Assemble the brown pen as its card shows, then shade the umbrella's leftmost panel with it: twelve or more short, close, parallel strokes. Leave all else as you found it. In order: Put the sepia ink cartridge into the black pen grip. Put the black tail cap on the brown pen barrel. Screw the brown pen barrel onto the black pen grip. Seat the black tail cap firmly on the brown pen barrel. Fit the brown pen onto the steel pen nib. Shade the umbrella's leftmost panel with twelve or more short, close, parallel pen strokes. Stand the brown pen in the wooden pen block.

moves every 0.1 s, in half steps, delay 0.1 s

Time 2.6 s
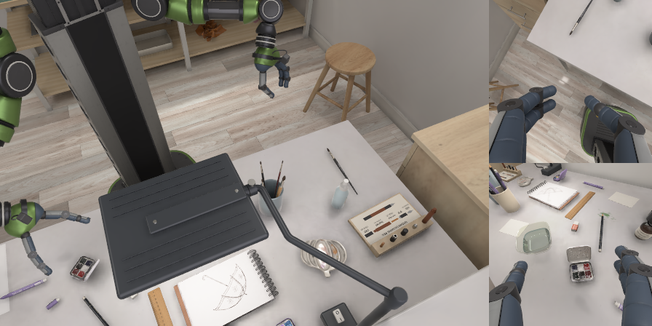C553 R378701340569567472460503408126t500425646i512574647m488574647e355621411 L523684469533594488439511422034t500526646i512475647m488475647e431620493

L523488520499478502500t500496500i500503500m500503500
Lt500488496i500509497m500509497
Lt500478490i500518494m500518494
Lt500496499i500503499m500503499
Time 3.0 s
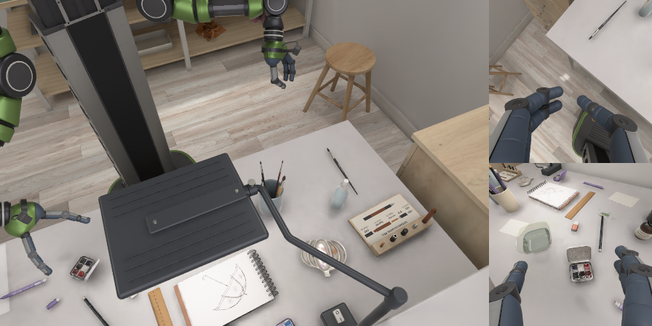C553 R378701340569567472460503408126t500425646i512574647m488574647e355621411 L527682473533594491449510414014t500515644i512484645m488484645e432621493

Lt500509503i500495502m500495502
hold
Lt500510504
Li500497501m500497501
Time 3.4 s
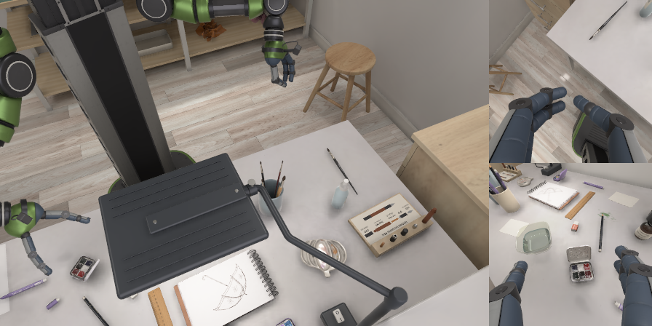C553 R378701340569567472460503408126t500425646i512574647m488574647e355621411 L527682473533594492450510414018t500518645i512483646m488483646e432620493

L497500503
hold
hold
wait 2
B500503495
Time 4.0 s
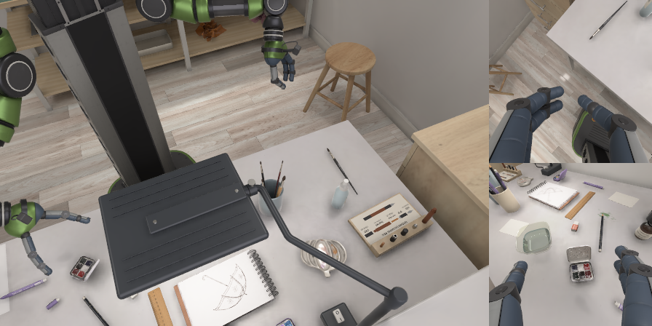C553 R378701340569567472460503408126t500425646i512574647m488574647e355621411 L527682473533594491449510414021t500520646i512482646m488482646e432620493

B501509487
B502515478
L503500505500500500500 B502521469
B503527461
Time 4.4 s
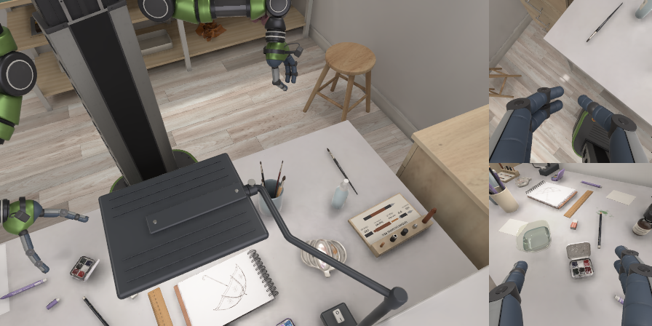C553 R375701344567567468454503411126t500425646i512574647m488574647e357621417 L531682467533594490444510418021t500520646i512482646m488482646e438620493

B504532453
B505537446
R502500501 B505541439
B506544433
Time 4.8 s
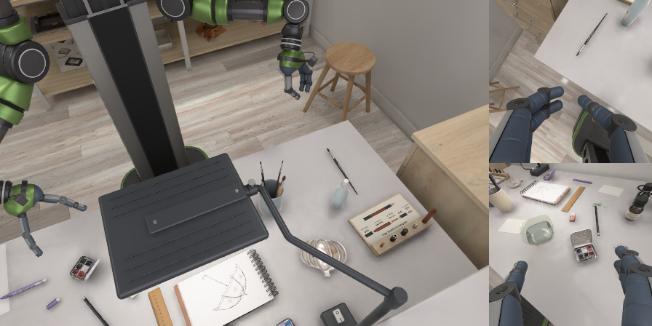C553 R368701357561567457441503420126t500425646i512574647m488574647e362621431 L543682453531594484432510428021t500520646i512482646m488482646e454620493

B507547428
B508550425
B509553422
B509554420
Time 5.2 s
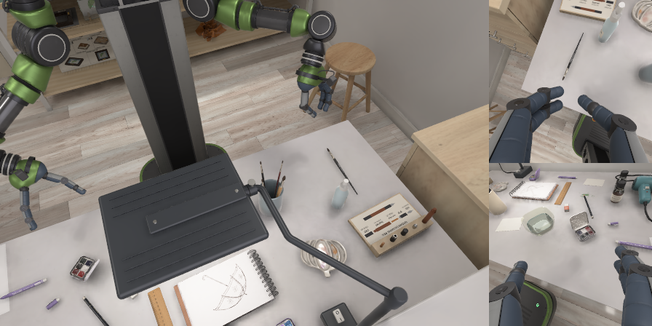C553 R362701372552566446426503433126t500425646i512574647m488574647e372621448 L552681432527594479419510443021t500520646i512482646m488482646e476620488

B508554419
B508553419
B508553421
B508551423
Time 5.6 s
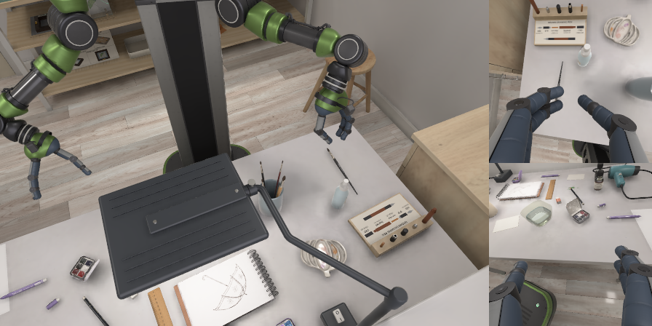C553 R360701393536567435412503453126t500425646i512574647m488574647e388621464 L559682404521594473407510464021t500520646i512482646m488482646e499620477

B508549427
B507546431
B506543436
B505538442
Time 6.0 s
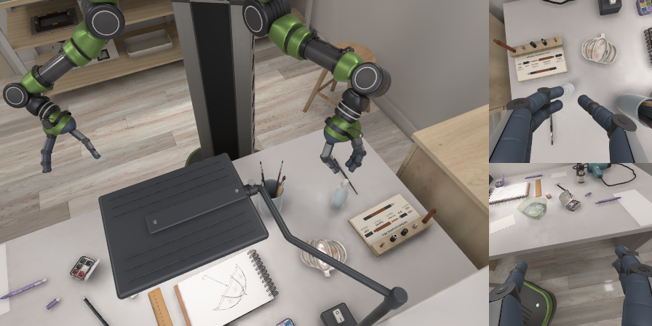C553 R363701413520567428403503476126t500425646i512574647m488574647e404621475 L558682376514594469401510488021t500520646i512482646m488482646e515620464

B504534449
B503529457
B503523465
B502517474
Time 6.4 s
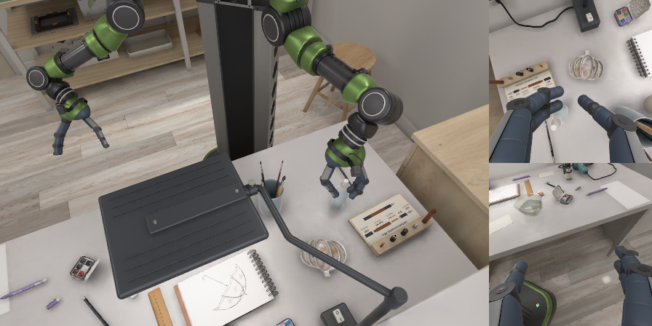C553 R366701424510567426401503490126t500425646i512574647m488574647e415621479 L555682361509594467401510502021t500520646i512482646m488482646e524620454

B501512483
B501506492
hold
hold
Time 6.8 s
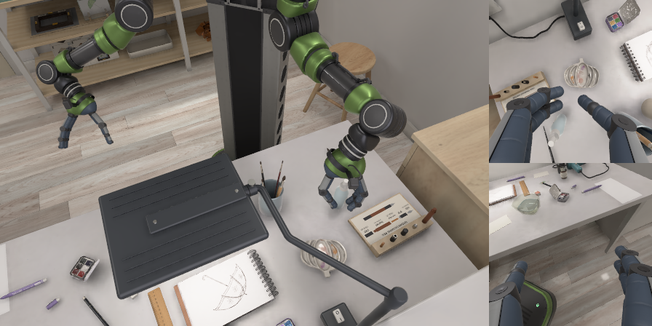C553 R367701427507567426400503493126t500425646i512574647m488574647e418621480 L553682357508594467401510505021t500520646i512482646m488482646e526620451

hold
hold
hold
hold
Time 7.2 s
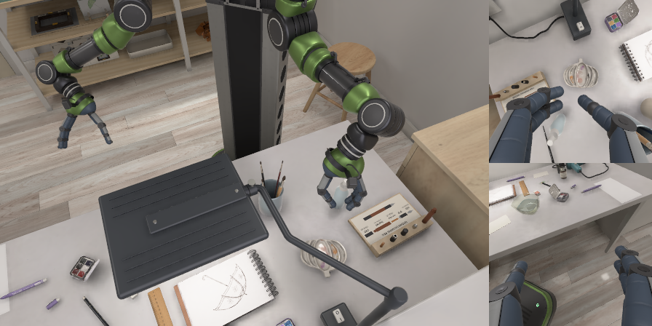C553 R366701427507567426400503493126t500425646i512574647m488574647e418621480 L553682357508594467401510505021t500520646i512482646m488482646e526620451

R503500501 L503502501
R501512502e500512500 L501512502e500512500
R501526502e500528500 L501526502e500528500
R501536502e500538500 L501536502e500538500
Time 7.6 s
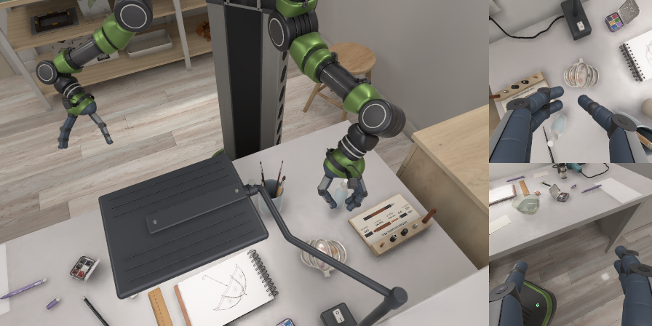C553 R367702427507567426400503493126t500425646i512574647m488574647e418622480 L553683357508594467401510505021t500520646i512482646m488482646e526622451

R501532502e502536499 L501532502e500536500
hold
hold
hold
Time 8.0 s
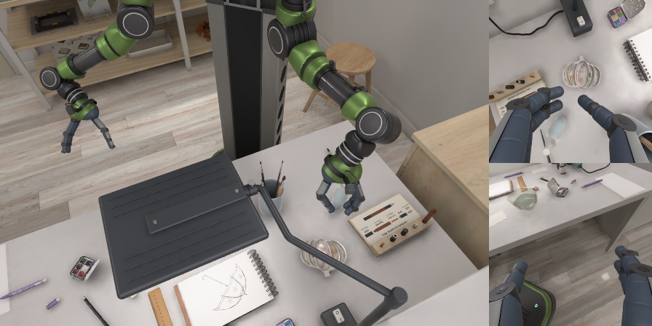C553 R367707427507567426400503493126t500425646i512574647m488574647e418627480 L553688357508594467401510505021t500520646i512482646m488482646e526627451

L503500501500498500500
L510504498501488502500
L521508494501472504500
L534512489503454507500
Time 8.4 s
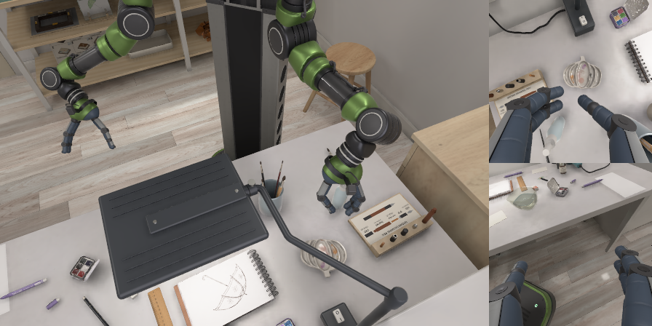C553 R367707427507567426400503493126t500425646i512574647m488574647e418627480 L555688357510594468400509498021t500520646i512482646m488482646e526627450

L545514483502436510500
L554516479501422513500
L560516477499414513500
L562518478499410515500
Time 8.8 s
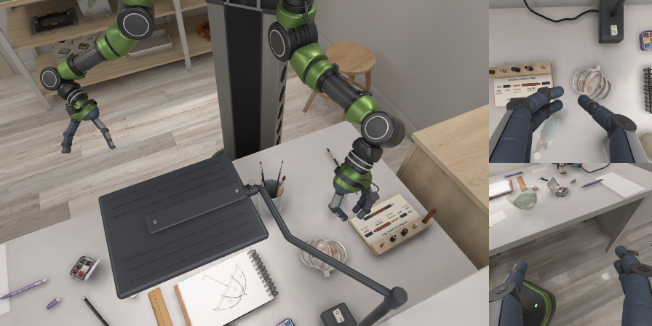C553 R367707427507567426400503493126t500425646i512574647m488574647e418627480 L563691353515595474410503457021t500520646i512482646m488482646e527627448

L565520479505408518500
L568522482510410520500
L569524484517412521500
L568524482521414522500
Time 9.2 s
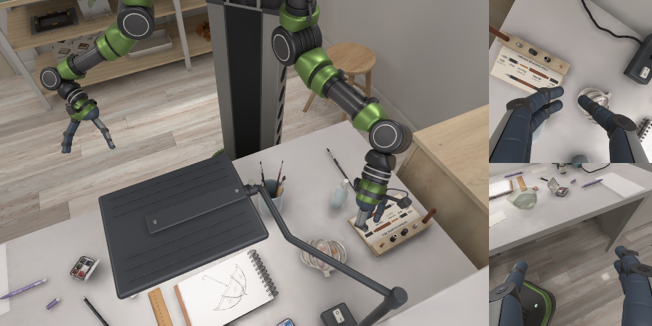C553 R367707427507567426400503493126t500425646i512574647m488574647e418627480 L575695350515598488445498417021t500520646i512482646m488482646e530627443

L566524483521418522500
L558522484520426518500
L548522486517438515500
L532520490512456510500
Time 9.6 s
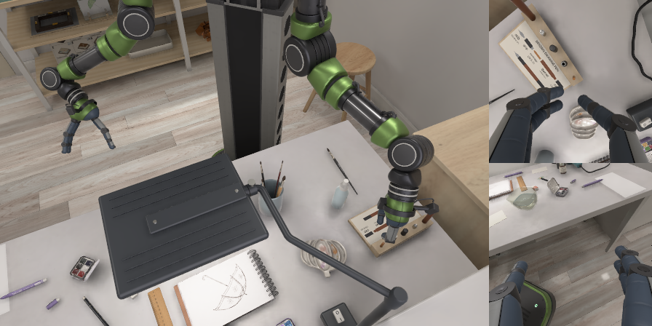C553 R367707427507567426400503493126t500425646i512574647m488574647e418627480 L585700347504600505487506401021t500520646i512482646m488482646e537627432

L521518494509472507500
L512514498
L504510500503494501500
hold
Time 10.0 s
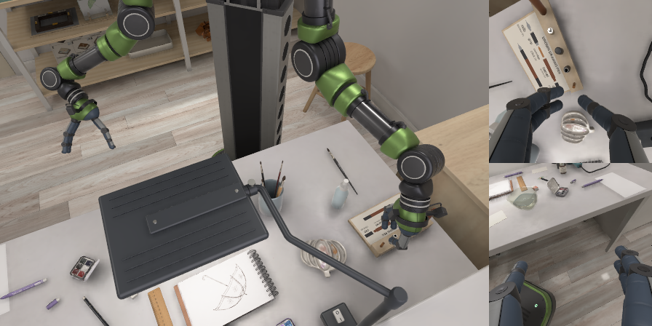C553 R367707427507567426400503493126t500425646i512574647m488574647e418627480 L588703346500600510499510401021t500520646i512482646m488482646e540626428

L501502502
L501500502
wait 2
L496520501t500497499i500501500m500501500
L492540501t500494498i500503499m500503499
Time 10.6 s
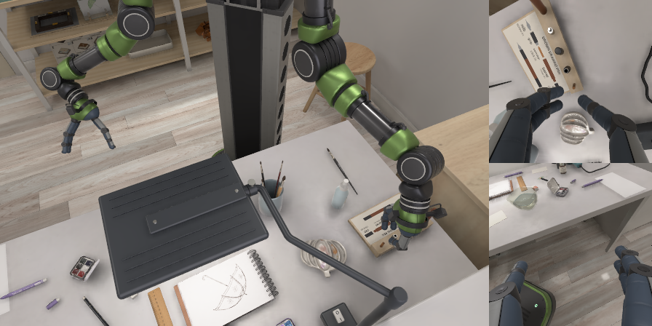C553 R367707427507567426400503493126t500425646i512574647m488574647e418627480 L587704346500599510499510401021t500519646i512482646m488482646e540626427

L489562500498502501500t500498499i500501500m500501500
L489568500t500496499i500503499m500503499
L493562498t500502501i500499501m500499501
L496548500t500499500i500501500m500501500
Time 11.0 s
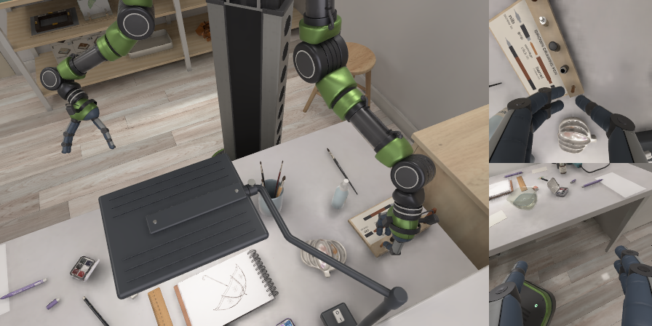C553 R367707427507567426400503493126t500425646i512574647m488574647e418627480 L586715346500600510498510400014t500515644i512484646m488484646e542626425

L498530501t500502501i500500501m500500501
hold
hold
Lt500497500i500504500m500504500
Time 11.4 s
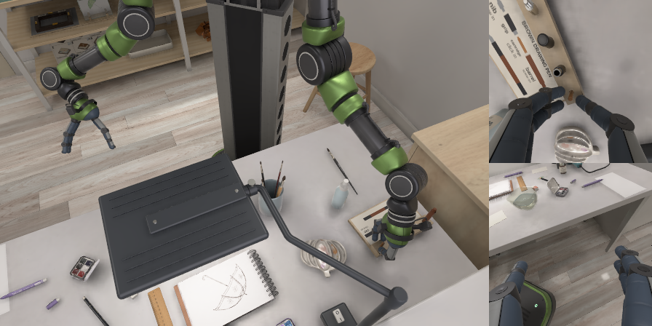C553 R367707427507567426400503493126t500425646i512574647m488574647e418627480 L585719346500600510498510400016t500517645i512484647m488484647e543625424

L501498502t500495500i500505500m500505500
Li500506500m500506500
Lt500495500i500506500m500505500
Lt500495500i500506500m500506500
